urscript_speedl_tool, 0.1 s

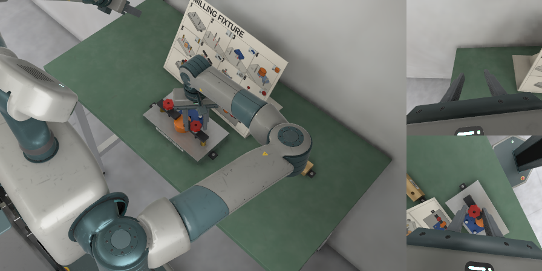R -5 1180 797, 0 100 0, -100 0 -8, 46. L -243 1121 1258, 36 77 53, 82 0 -57, 60. Camera 2124, 1 84 54, 100 -2 0

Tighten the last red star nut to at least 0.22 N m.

speedl(in_tool([0.000, 0.000, 0.000, 0.00, 0.00, 0.00]), a=5) # right
rq_move(163) # right
speedl(in_tool([0.000, 0.000, 0.000, 0.00, 0.00, 0.00]), a=5) # left
rq_move(135) # left
